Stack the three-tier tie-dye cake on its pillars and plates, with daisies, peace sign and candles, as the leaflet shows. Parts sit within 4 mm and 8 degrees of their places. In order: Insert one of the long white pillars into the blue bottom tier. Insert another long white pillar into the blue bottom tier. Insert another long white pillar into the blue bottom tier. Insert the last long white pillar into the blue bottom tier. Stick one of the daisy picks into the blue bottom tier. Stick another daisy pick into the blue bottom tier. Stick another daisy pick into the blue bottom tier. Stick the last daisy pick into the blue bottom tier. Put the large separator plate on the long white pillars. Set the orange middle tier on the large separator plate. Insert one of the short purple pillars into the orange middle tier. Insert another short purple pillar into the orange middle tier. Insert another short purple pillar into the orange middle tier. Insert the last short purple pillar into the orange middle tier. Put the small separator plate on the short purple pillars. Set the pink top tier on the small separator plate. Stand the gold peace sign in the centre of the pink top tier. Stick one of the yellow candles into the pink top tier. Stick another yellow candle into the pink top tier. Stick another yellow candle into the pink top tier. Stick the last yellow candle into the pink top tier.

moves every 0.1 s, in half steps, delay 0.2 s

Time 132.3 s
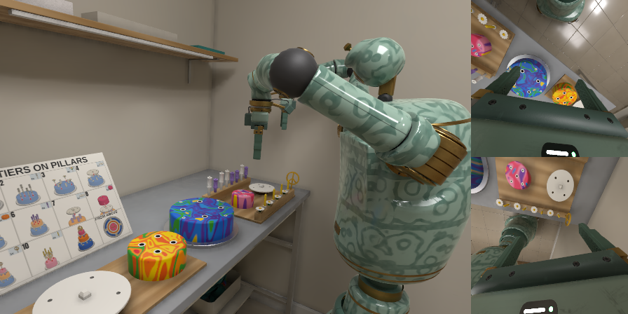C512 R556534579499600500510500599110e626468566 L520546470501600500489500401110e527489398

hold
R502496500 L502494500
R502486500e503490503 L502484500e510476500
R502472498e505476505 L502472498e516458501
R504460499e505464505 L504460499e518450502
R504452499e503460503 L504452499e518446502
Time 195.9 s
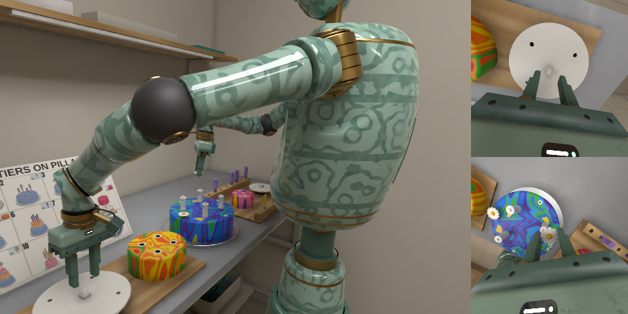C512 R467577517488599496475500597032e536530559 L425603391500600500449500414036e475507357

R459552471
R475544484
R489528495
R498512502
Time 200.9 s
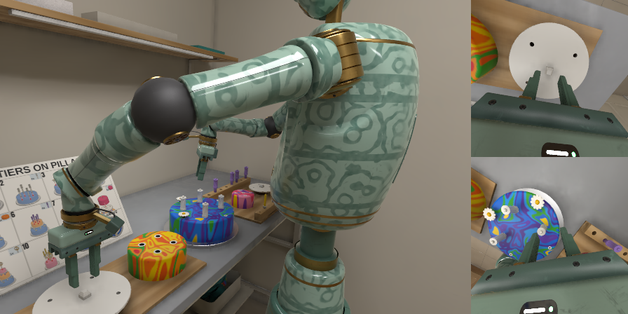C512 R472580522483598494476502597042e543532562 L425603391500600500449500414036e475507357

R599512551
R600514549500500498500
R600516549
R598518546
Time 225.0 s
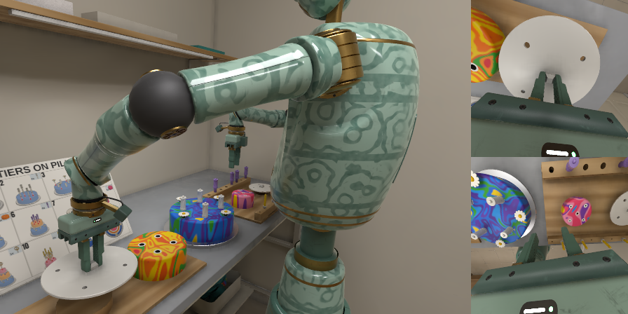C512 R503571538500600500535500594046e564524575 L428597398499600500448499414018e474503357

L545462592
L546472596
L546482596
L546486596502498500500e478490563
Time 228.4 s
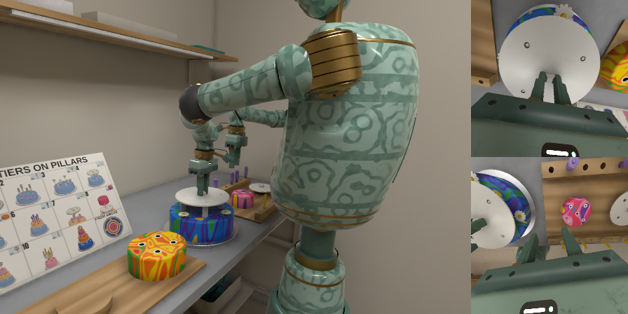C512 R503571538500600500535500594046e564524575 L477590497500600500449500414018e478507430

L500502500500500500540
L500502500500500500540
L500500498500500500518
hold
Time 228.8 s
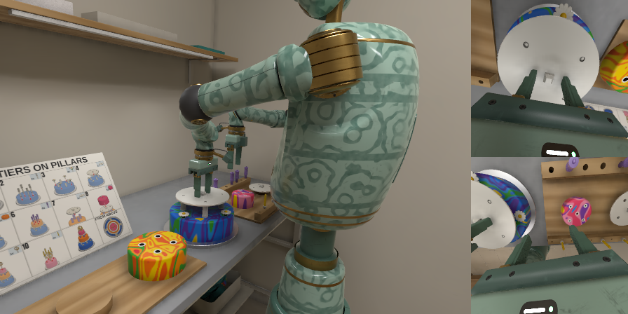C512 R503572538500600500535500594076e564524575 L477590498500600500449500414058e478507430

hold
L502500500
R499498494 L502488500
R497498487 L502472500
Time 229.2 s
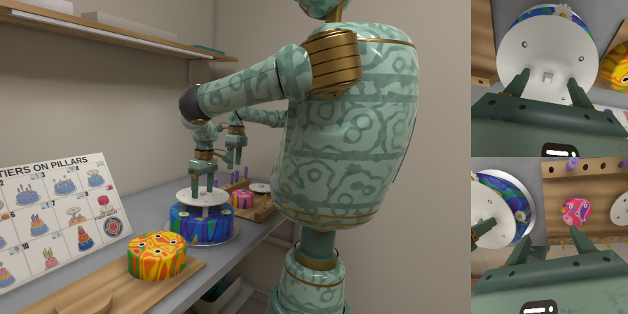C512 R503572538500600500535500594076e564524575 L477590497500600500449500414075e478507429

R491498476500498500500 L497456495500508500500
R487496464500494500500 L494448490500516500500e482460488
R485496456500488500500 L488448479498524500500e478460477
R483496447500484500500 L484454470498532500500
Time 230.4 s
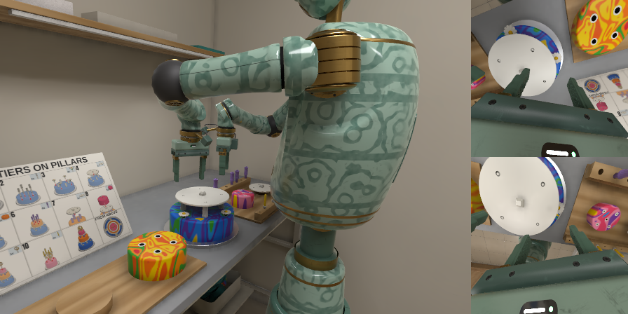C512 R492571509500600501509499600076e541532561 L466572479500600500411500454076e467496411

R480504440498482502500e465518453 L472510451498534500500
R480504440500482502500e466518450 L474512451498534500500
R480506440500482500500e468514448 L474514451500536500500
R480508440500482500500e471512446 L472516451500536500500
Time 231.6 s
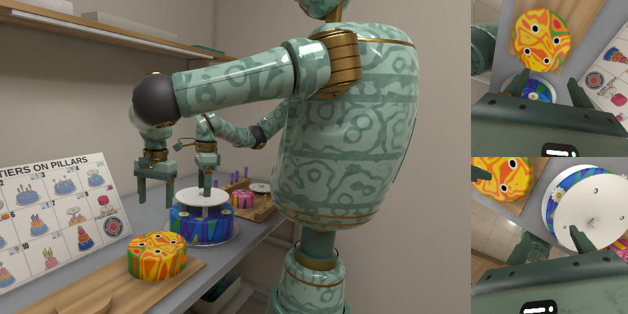C512 R478578471501600501468500595076e522540528 L447583448500600500406501534076e467505382

R482532451500482502500 L475526456500536500500
R484536451500482502500 L475528456500536500500
R485538456498482502500 L475528458500536500500
R488540462498482502500 L476528458500534500500
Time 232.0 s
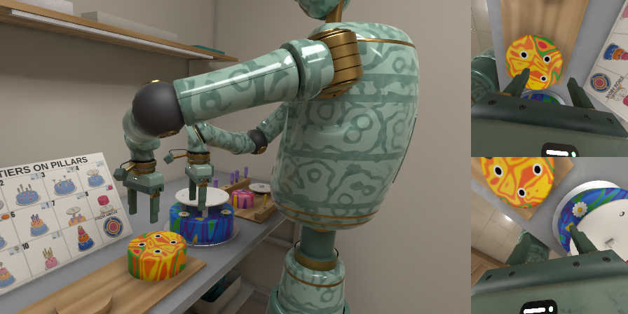C512 R474585460500600501455500589076e521542515 L442589438500600500419500558076e469508376

R490540473500486502500 L476528458500534502500
R494534482500492502500 L478528460500532502500
R496526489500496502500 L481526467500522500500
R499520494 L485524474500514500500
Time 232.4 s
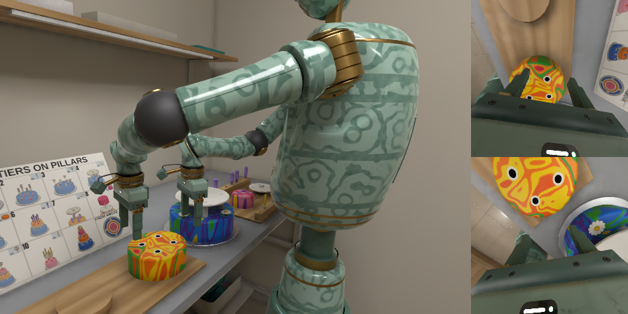C512 R472594452501600500445500584076e520542506 L436595429500600500437500578076e471511372

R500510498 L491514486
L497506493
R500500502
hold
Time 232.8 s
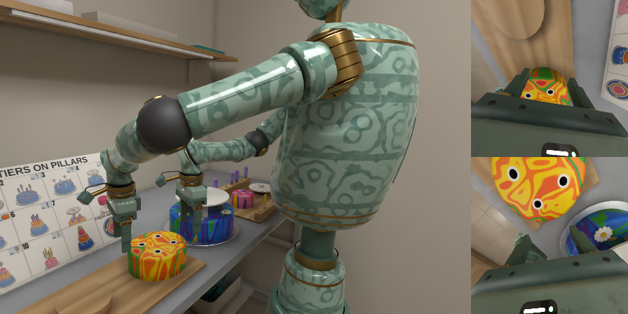C512 R471597451500600500444500583076e520542504 L433599424500600500444500583076e473514371

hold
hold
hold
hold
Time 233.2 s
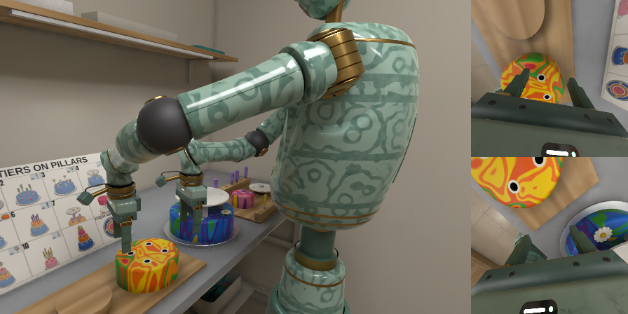C512 R471597451500600500444500583076e520542504 L433600424500600500444500583076e473514371

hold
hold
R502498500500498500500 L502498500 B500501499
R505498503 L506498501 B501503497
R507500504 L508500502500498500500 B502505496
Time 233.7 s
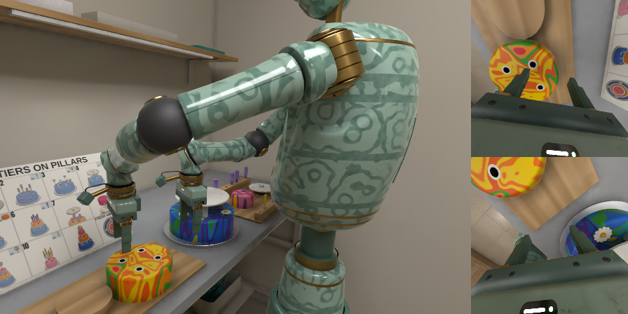C512 R471597451500600500444500583076e520542504 L433599424500600500444500583076e473514371

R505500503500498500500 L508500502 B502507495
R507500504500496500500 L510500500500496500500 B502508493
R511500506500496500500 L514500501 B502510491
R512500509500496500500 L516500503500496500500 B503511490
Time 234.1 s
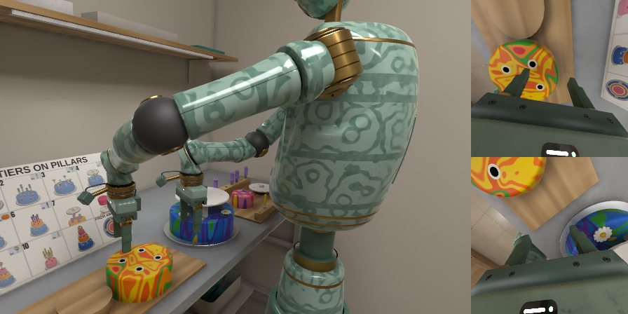C512 R471597451500600500444500583076e521543504 L433599424500600500444500583076e471514369

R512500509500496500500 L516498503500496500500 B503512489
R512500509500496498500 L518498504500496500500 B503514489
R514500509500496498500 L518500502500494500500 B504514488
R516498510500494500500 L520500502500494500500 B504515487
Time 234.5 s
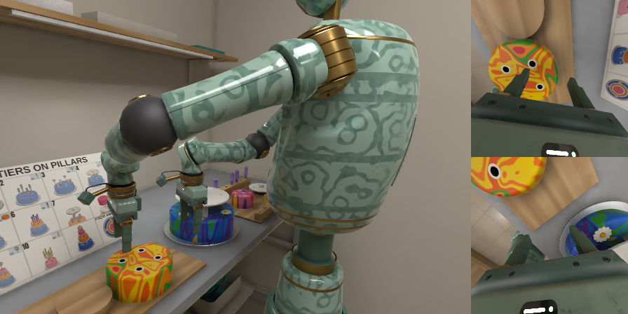C512 R472597452500600500444500583076e521544504 L433599425500600500444500583076e466514367

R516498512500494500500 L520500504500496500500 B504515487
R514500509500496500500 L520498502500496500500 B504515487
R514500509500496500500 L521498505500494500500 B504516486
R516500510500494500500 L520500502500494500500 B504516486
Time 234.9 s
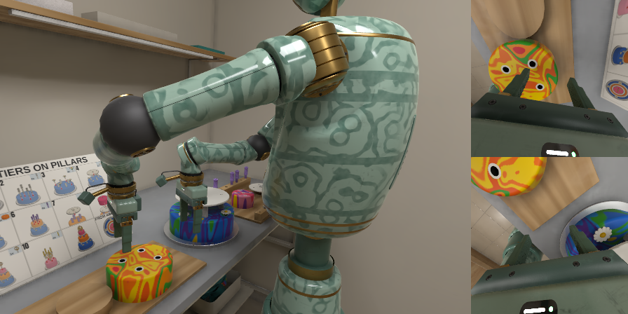C512 R472597452500600500444500583076e522545503 L433599424499600500444499583076e461514364

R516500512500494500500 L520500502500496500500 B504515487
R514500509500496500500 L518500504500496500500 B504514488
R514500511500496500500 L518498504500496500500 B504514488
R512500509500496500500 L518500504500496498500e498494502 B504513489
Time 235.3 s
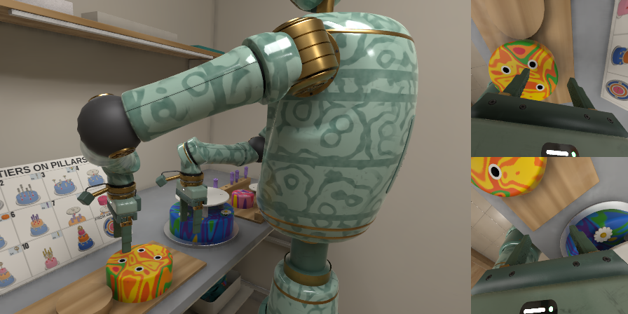C512 R472597451500600500444500583076e523546501 L433599424499600500444499583076e454514361

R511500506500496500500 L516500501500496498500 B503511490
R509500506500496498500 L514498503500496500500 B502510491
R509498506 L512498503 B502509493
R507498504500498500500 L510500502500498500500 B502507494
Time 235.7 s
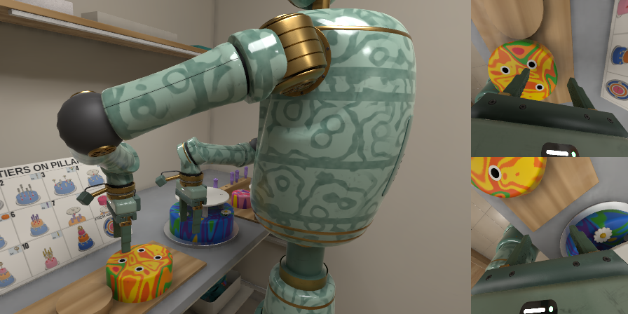C512 R471597451500600500444500583076e524547501 L433599424500600500444500583076e448513360

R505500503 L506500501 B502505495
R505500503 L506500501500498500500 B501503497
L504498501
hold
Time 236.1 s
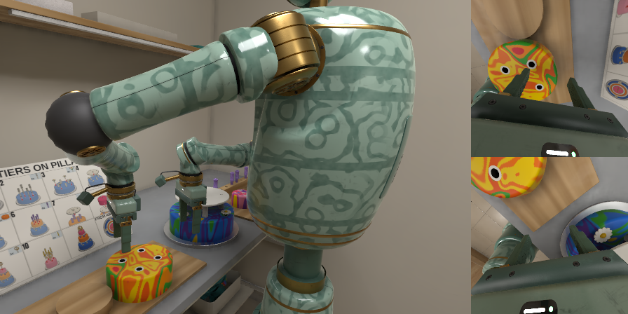C512 R471597451500600500444500583076e525547500 L433599424500600500444500583076e445514359

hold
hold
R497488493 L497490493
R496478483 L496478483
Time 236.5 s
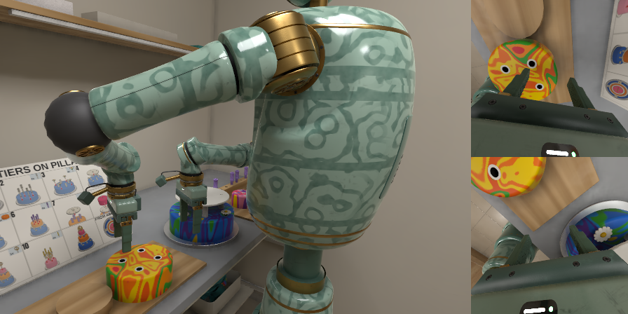C512 R472597451500600500445500583076e525547500 L433599425500600500444500583076e444514359

R489470467 L491470467
R484470451 L486470452
R483492447 L483492447
R484516451 L484518451498500500500
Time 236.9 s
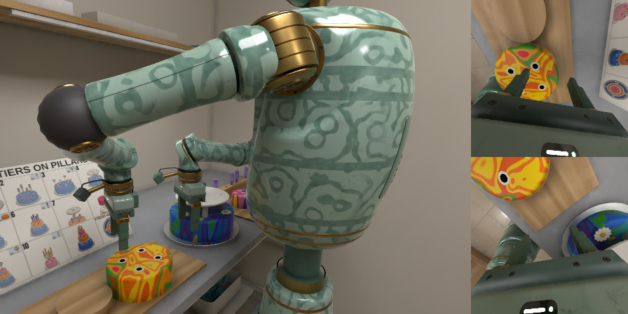C512 R470593448500600500445500583076e522546497 L432595421500600500444500583076e444511355

R488526469 L491528467
R495524485 L497524485
R501514496 L501514496
hold
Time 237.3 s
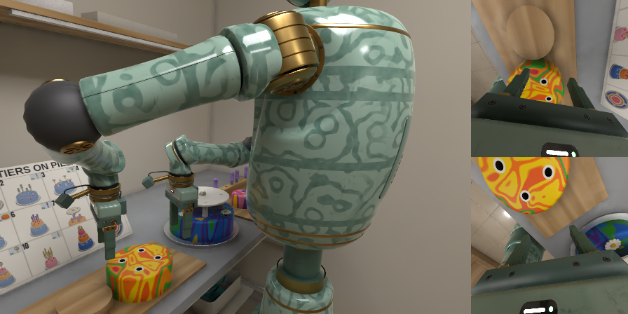C512 R467595438501600500445500583076e518545488 L429597411500600500444500583076e446510348

hold
hold
R500484500 L500484500
R501472496 L501472496
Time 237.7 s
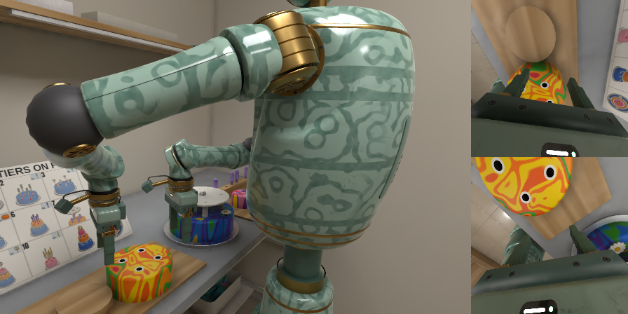C512 R467597437500600500445500583076e518545487 L429599410500600500444500583076e446511348

R501482478 L500480480
R500498463 L502498464
R501512469 L501516469
R499522485 L501524488
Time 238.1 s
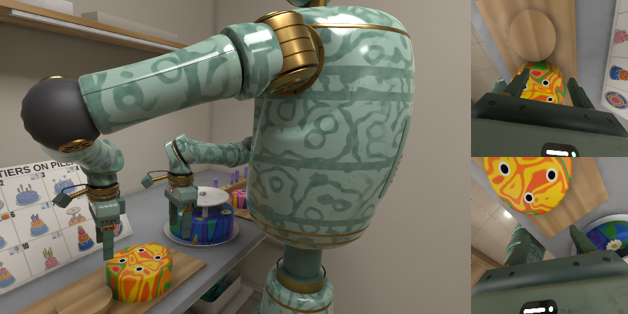C512 R467594435500600500444500583076e517544486 L429595409500600500444500583076e446509345

R500516500500498502500 L500516498
R502504502
L500500500
hold
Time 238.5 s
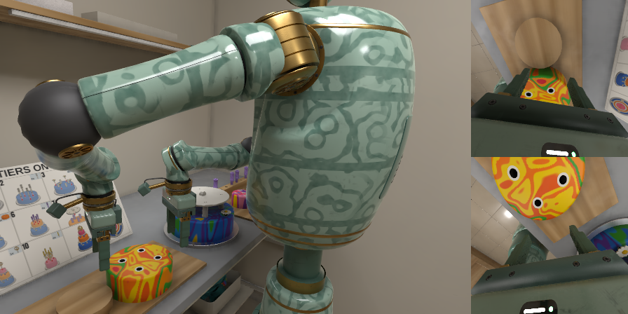C512 R466597432500600500444500583076e517544483 L428599405500600500444500583076e448510343

R500500500
hold
R500508502 L502508500
R498524502 L500522500
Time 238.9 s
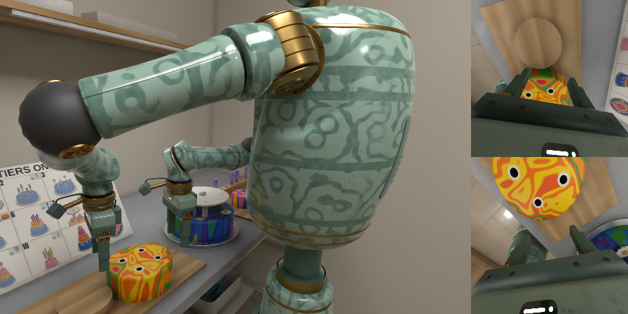C512 R467597431500600500444500583076e517544483 L428599404500600500444500583076e448510343

R496538501 L500538500
R494550499 L500550502
R494548499500498500500 L503550503500498500500
R494538499 L505538503
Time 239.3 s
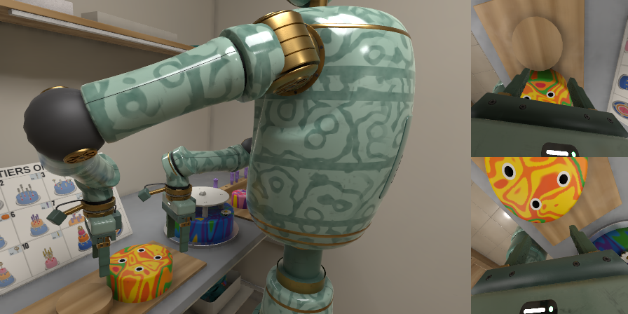C512 R466602432500600500444500583076e517545482 L428604405500600500444500583076e448513344

R495522497 L507520504
R492508492 L511508506
R490500492 L511502506
R490500492 L511500506
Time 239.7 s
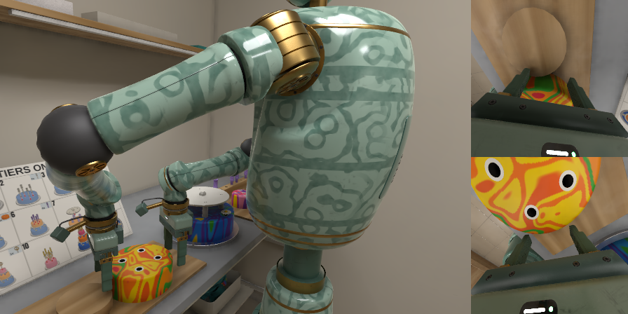C512 R465610431500600500443500582076e517545479 L429612405500600500443500582076e449518348

R491500494e487490495 L511498506
hold
R497498495
hold
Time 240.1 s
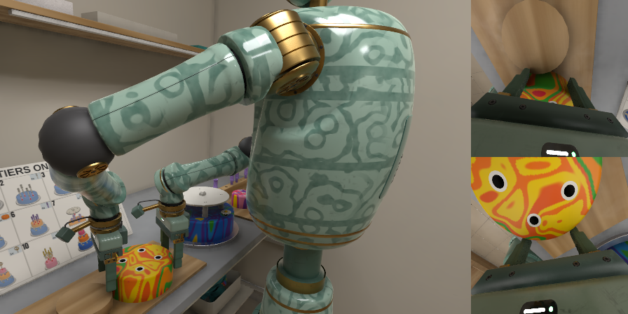C512 R463611430501600501444500583077e515543477 L431613406499600499443500582076e449518348

hold
R493498492 L510498508
R492498492e489490495 L512498511
Re490490498
L513500513
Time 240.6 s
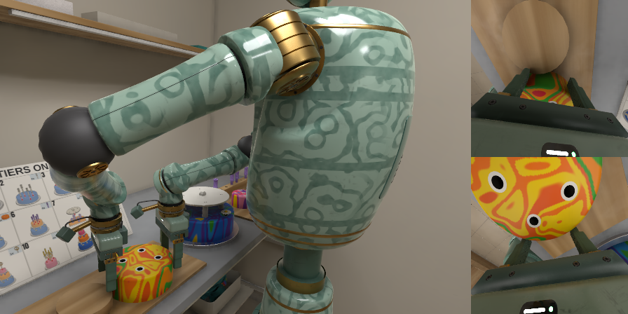C512 R463611430501600501444500583077e515542477 L431613406499600499443500582076e449518348

hold
hold
R493488492 L514490511
R493474492 L515476514
R495450497 L517452518
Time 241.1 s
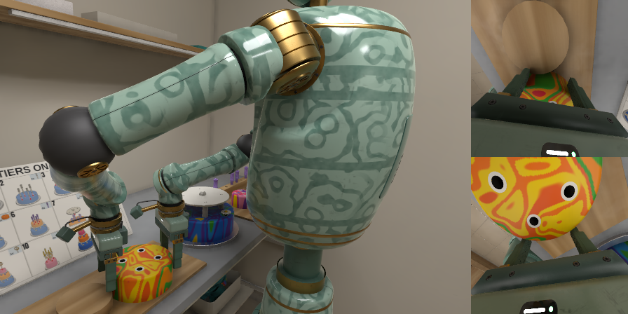C512 R462611430501600501444500583077e514541477 L431613406499600499443500582076e449518348

R497430503 L520434523
R502424517 L523428536
R506426530 L528430549e482470517
R511432541 L531436562503502497500e479474528
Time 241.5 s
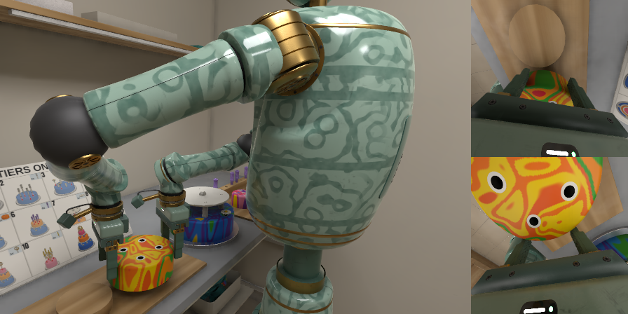C512 R463602431501600501444500583077e514542481 L431604407499600499443500582077e448514346

R514440548e499490559 L536442569e481480539
R515446554498500500500 L537448574e481484547
R516450557 L539454576
R518458559 L540460580
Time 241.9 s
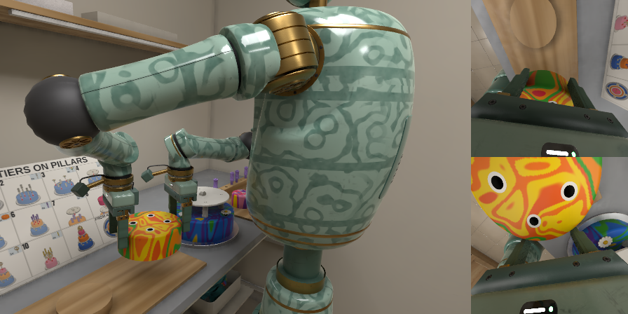C512 R467589441500600501444499583077e515541493 L435590417499600498443501582077e444508351

R519462564 L541464583
R518466565 L543468585
R520470566 L545470586
R520474566e530488558 L544474588
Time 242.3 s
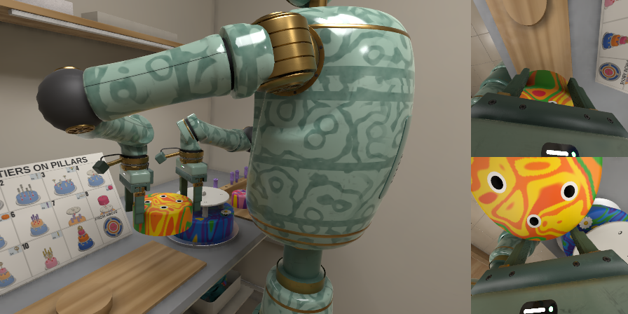C512 R472580455500600501444499583078e517538509 L440582432499600498444501583077e441505363

R520476566e535490555 L544478588
R520480568e540488552 L546482588
R520484568e544488551 L546484590
R522488568e547488547 L548486590
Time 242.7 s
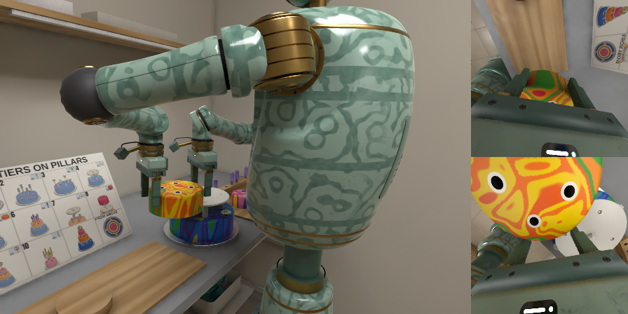C512 R478575471500600501444499583078e525535523 L446577448499600498444501583077e440504378

R522490568e550490544 L548490590
R520492568e553492538 L548492590
R520496566 L548496588
R520500566 L548498588
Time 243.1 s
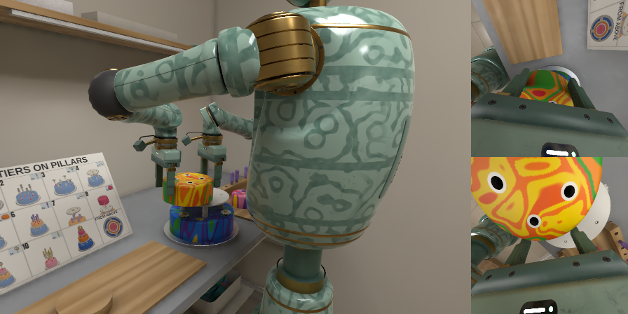C512 R484573488500600501444499583078e536533534 L452576465499600498444502583077e444504395

R519504562 L547502584
R512506546 L540504568
R507506526 L534506550
R498502508 L528502531
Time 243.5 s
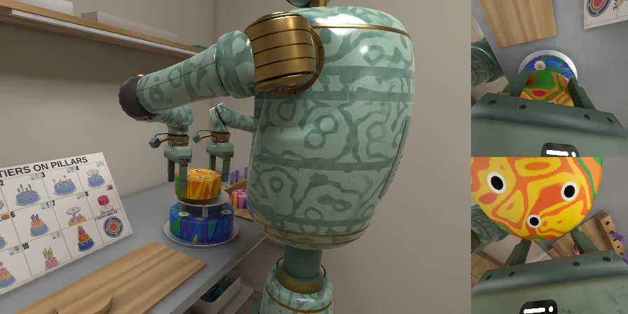C512 R490574504501600501444500583078e550530542 L458576481499600498444502582077e452505411

hold
hold
hold
R494498489e496510491 L522498513
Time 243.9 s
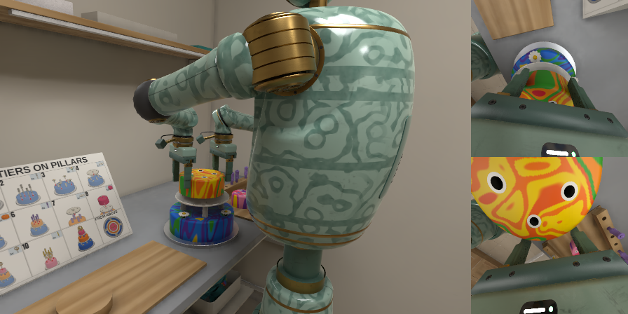C512 R492576510501600501444499583078e554529543 L460578486499600498443501582077e456506416

R497500487 L524500511505502497500
R499502485498502502500 L526502512
R499504487 L526504512505502497500
R496506489 L524506513
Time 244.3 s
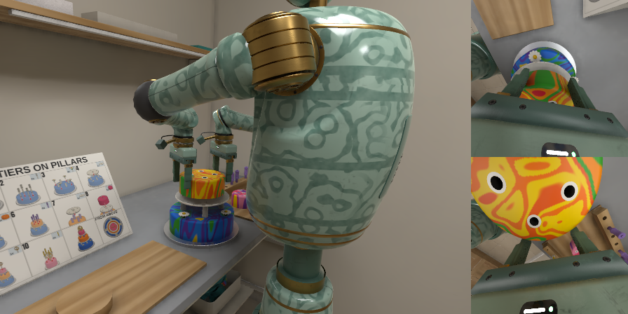C512 R492576510501600501444499583078e555530543 L460578486499600498444501583078e456507416

R492506488 L522506513
R492506488 L520506511
R492508488 L520508511
R492508488 L520508511
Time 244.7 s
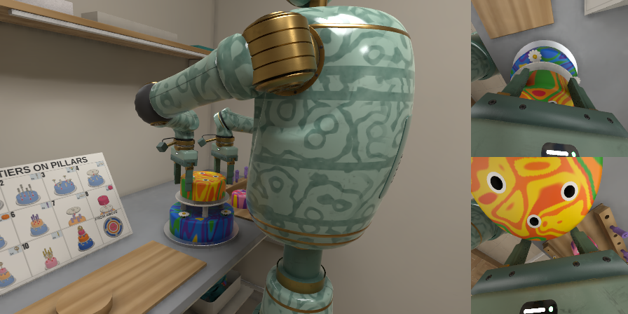C512 R493578510501600502445499584078e556531542 L461580486499600499445501583078e457508416

R502498500500500500500 L502498500500500500500
L500496500
R498500500
hold
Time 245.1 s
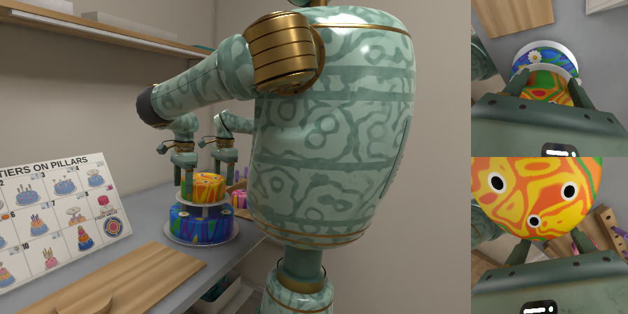C512 R493579509501600502445499584077e556532542 L461582486500600499445501583077e457509416

hold
L502498500
hold
R502498500 L500498500
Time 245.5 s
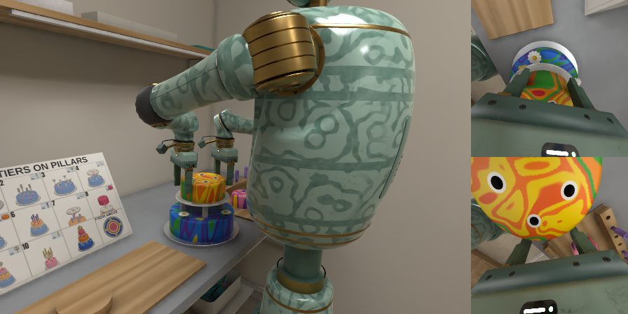C512 R493579510501600502445499583077e556532542 L461582486499600499445501583076e457509416

R506498501 L497498497
R511496506 L492494492
R516492510 L486490489
R515484507500504500500 L485484482
R511474505500506500500 L488476473
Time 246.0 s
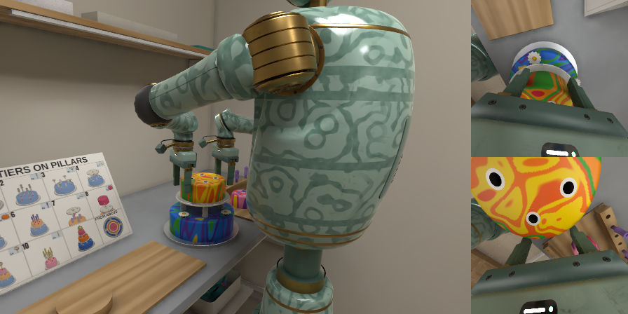C512 R494579510501600502445499583076e557531543 L460581486499600499445501583076e456508416

R510460508500514500500 L483460457
R512448511500522500500 L476446443
R513442517500526500500 L471440434
R513438525500530498500 L471440428
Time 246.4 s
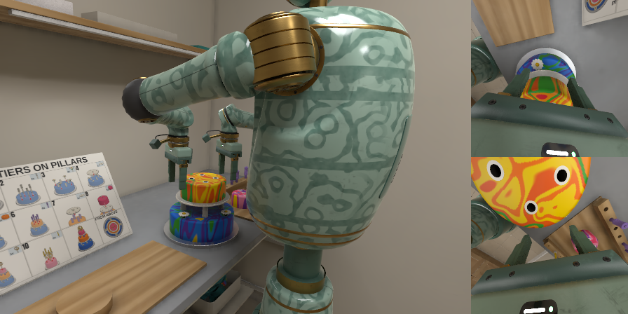C512 R497573512500600502450499587076e559527546 L457576480499600499445500583076e451505409

R508440537500532498500 L468446421
R504446546500530500500 L465454417
R498464557500530500500 L462472412
R494486564500530500500e521484507 L462492410
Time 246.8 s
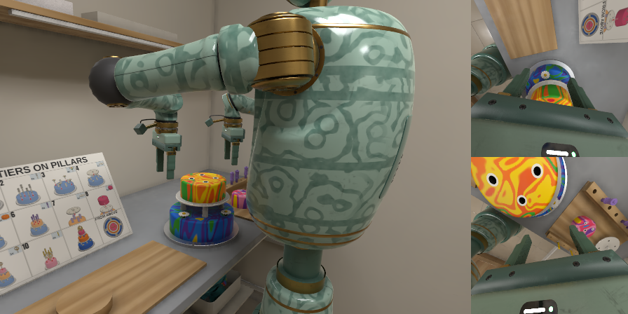C512 R499560518501600502470498595076e561516552 L450563464499600499444500583076e442497393

R493510560500528500500 L465518417
R496526548500526500500 L470538430
R497530530502518500500 L479542454
R499524514502510500500 L489534477
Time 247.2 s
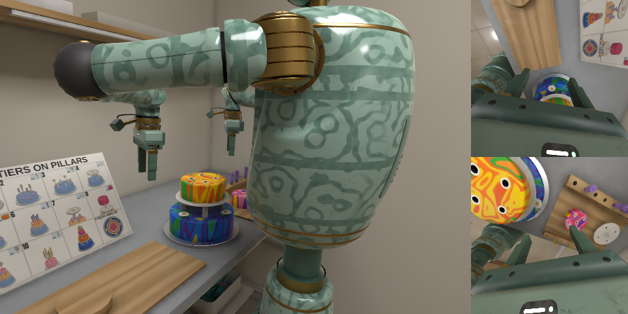C512 R498557530501600501492499600076e565512554 L442561446499600499444500583076e438495374

R499514504 L498520491
R500504500
L500500498
hold
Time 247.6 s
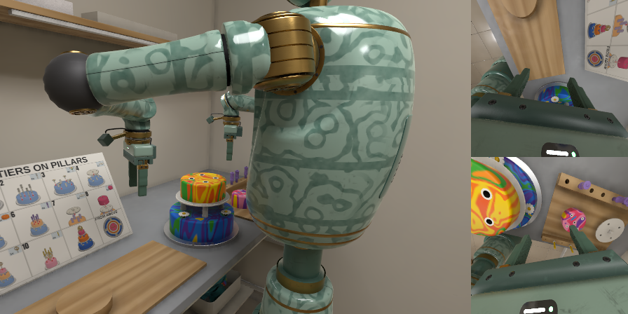C512 R498562535501600502502498600076e566513553 L439569440499600499445501583076e439499368

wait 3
R500500498 L498500500 B500499501
R501500496500502500500 L496500499500502500500 B499497503
R501500494 L496498499 B499495504
R502498492500502500500 L497498497500502500500 B499493505
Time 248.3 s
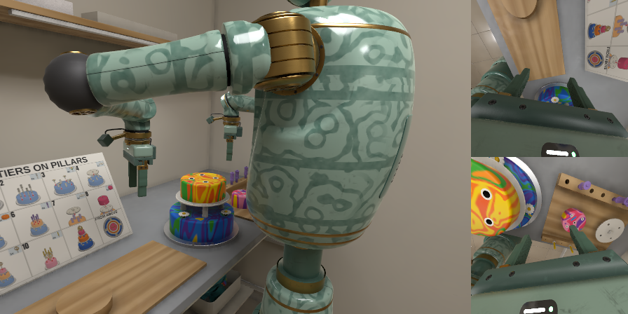C512 R498562534501600502501498600076e566513554 L438569439499600499444501583076e439500368

R502498492500502500500 L492498498500502500500 B498491507
R500498490500504502500 L490500498500504500500 B497490509
R501498488500504502500 L489498495 B497489509
R503500486500504500500 L487498495500504500500 B497488510
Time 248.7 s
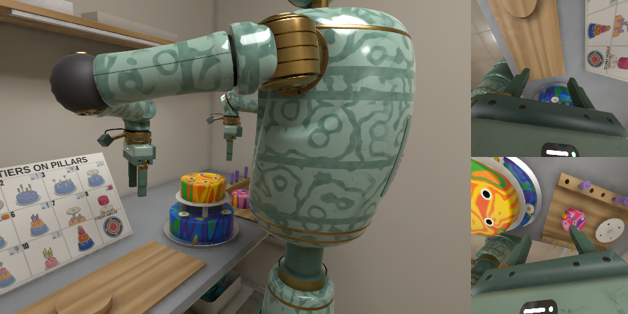C512 R498562535501600502502498600076e565514556 L438569440500600499444501583076e442500369

R501500488500504500500 L486500497500506500500 B497487511
R501500486500504500500 L486500497500506502500 B497486512
R501498484498506500500 L485500495500504502500 B497484513
R501498484498506500500 L485498495500504500500 B497484513
